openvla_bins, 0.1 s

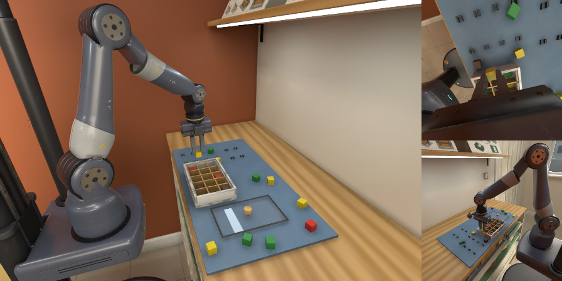R -50 36 912, 5 91 42, 95 -17 26, 21. Base. Camera 509, -5 -91 -42

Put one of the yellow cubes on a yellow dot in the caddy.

131 133 121 129 130 129 46 128 128 128
